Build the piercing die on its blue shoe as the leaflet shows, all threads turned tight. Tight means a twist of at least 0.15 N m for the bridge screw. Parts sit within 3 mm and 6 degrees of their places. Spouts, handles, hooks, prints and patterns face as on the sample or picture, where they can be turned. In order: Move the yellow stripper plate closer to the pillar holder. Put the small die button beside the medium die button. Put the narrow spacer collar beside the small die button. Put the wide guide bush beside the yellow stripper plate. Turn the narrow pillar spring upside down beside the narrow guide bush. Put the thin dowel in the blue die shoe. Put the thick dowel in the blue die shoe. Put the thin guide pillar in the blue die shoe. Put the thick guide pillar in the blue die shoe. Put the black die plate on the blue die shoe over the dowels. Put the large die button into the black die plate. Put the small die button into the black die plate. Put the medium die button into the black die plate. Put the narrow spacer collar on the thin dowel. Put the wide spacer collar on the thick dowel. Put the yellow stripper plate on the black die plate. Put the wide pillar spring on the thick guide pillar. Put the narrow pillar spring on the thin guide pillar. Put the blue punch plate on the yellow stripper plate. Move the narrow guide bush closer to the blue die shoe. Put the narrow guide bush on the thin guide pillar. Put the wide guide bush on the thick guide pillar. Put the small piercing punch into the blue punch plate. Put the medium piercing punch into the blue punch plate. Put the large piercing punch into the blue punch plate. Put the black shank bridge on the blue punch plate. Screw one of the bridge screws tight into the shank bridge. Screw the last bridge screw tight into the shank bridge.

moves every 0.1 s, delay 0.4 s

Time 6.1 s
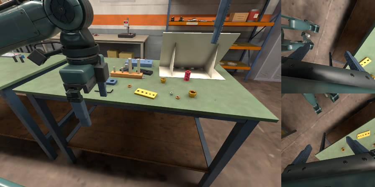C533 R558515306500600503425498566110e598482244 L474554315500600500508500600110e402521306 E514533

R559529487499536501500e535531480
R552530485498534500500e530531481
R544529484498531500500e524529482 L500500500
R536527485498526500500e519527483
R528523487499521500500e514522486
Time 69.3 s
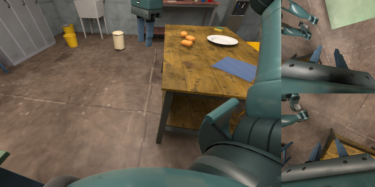C543 R507542359500600500454499589044e574503328 L423530290500600500422500562040e393494224 E468543

B500485477
B500488482
B500492488
B501495493
hold
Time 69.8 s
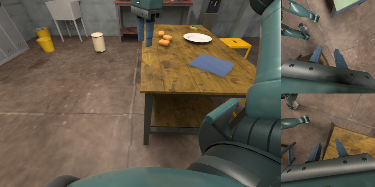C543 R507542359500600500454500589044e574503328 L423530290500600500422500562040e393494224 E468543

hold
hold
hold
hold
hold
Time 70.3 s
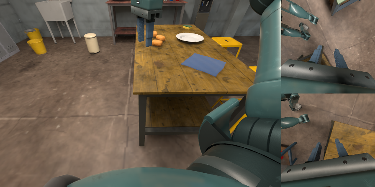C543 R507542359500600500454500589044e574503328 L423530290500600500422500562040e393495224 E468543

B502500501
B505499504
B509498506
B513498508
B516497510
B519497513
B523496516
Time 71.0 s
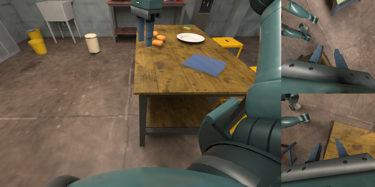C543 R507542359500600501454499589044e574503328 L423530290500600500422500562040e393495224 E468543

B526496518
B529495519
B532495521
B536494524
B539494526
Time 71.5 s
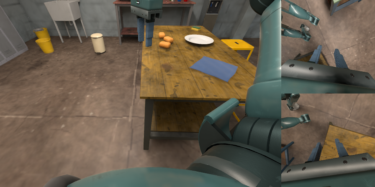C543 R507542359500600501454499589044e572503330 L423530290500600500422500562040e392495224 E468543

B542493528
B544493529
B547493531
B550493533
B553492536
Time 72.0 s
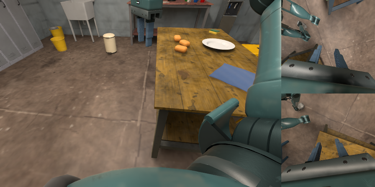C543 R507542359500600501454500589044e572503331 L423530290500600500422500562040e392495225 E468543

B555492537
B557492538
B559491539
B561491541
B564491543
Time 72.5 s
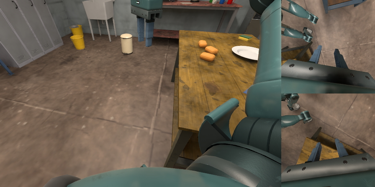C543 R507542359500600500454500589044e574503328 L423530290500600500422500562040e393495224 E468543

B566491544
B567491544
B568490545
B569490546
B571490548
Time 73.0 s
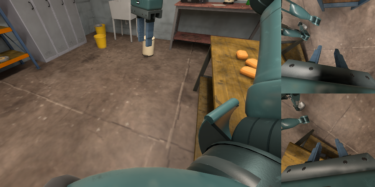C543 R507542359500600501454500589044e570503333 L423530290500600500422500562040e391495225 E468543

B572491548
B573490548
B573490549
B574490550
B574490549
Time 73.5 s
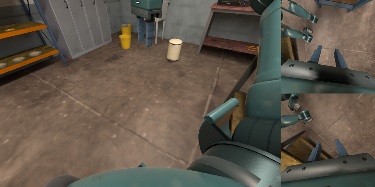C543 R507542359500600500454500589044e574503328 L423530290500600500422500562040e393495224 E468543

B574490549
B574490550
B574490550
B574490549
B574490549
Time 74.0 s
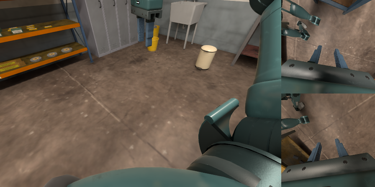C543 R507542359500600500454500589044e570503333 L423530290500600500422500562040e391495225 E468543

B573490548
B572490548
B571490547
B570490547
B568490546
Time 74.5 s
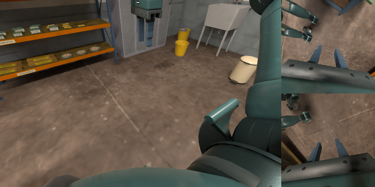C543 R507542359500600500454500589044e570503333 L423530290500600500422500562040e391495225 E468543

B567491545
B565491543
B564491542
B562491541
B560491540
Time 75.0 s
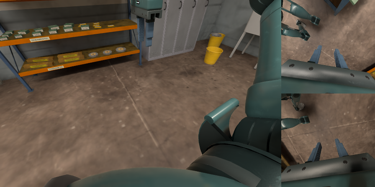C543 R507542359500600500454500589044e570503333 L423530290500600500422500562040e391495225 E468543

B557492538
B555492537
B553492535
B550492534
B548493532
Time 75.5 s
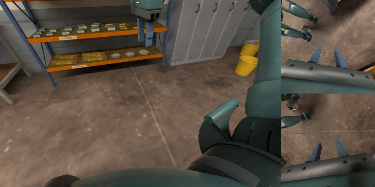C543 R507542359500600500454500589044e571503332 L423530290500600500422500562040e392495225 E468543

B545493530
B542493528
B539494526
B536495524
B533495522
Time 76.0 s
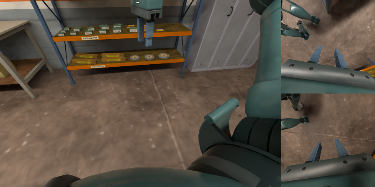C543 R507542359500600500454500589044e572503331 L423530290500600500422500562040e392495225 E468543

B529495520
B526495518
B523496515
B520497513
B516497511
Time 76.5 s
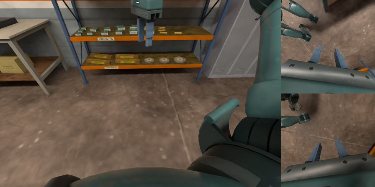C543 R507542359500600500454500589044e574503328 L423530290500600500422500562040e393495224 E468543

B513498509
B509498506
B506499504
hold
hold
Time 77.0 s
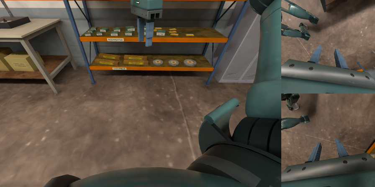C543 R507542359500600500454500589044e574503328 L423530290500600500422500562040e393495224 E468543

hold
hold
hold
hold
B502499502
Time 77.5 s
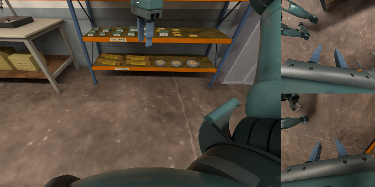C543 R507542359500600501454500589044e574503328 L423530290500600500422500562040e393495224 E468543

B505498507
B510496513
B514495519
B519493524
B523491529
B526490534
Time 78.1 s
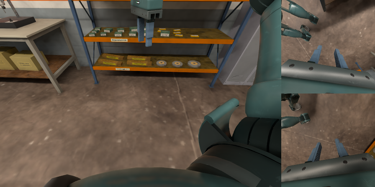C543 R507542359500600501454499589044e574503328 L423530290500600500422500562040e393495224 E468543

B530489539
B534488544
B538487549
B541485553
B544484557
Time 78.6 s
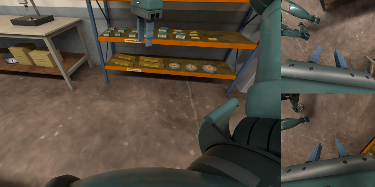C543 R507542359500600501454499589044e574503328 L423530290500600500422500562040e393495224 E468543

B547484561
B551483565
B554482568
B556481571
B558481574
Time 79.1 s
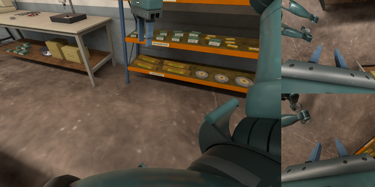C543 R507542359500600500454500589044e573503328 L423530290500600500422500562040e393495224 E468543

B560481577
B561480579
B563480581
B564479582
B565479583
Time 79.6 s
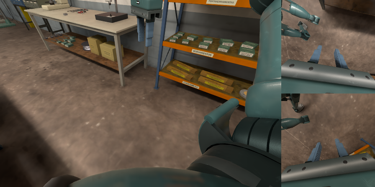C543 R507542359500600500454500589044e574503328 L423530290500600500422500562040e393495224 E468543

B566479584
B566479584
B566479585
B566479584
B565479583
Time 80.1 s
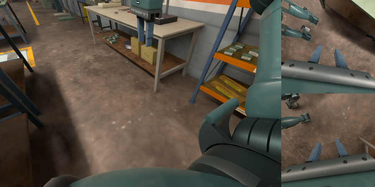C543 R507542359500600500454500589044e577503322 L423530290500600500422500562040e393495224 E468543

B564479582
B563480581
B562480579
B561480577
B558481575
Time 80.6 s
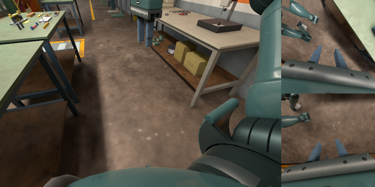C543 R507542359500600500454500589044e574503328 L423530290500600500422500562040e393495224 E468543

B556482572
B553482568
B551483565
B548484562
B545484558
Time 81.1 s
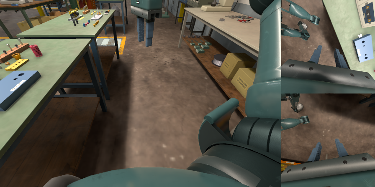C543 R507542359500600500454500589044e574503328 L423530290500600500422500562040e393495224 E468543

B541485554
B538486549
B535488545
B531489540
B526490535
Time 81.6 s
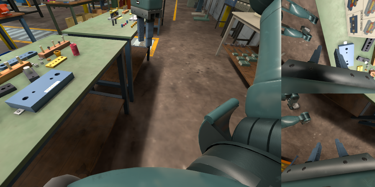C543 R507542359500600500454500589044e574503328 L423530290500600500422500562040e393495224 E468543

B522491529
B519493524
B515494519
B511496514
B506498508
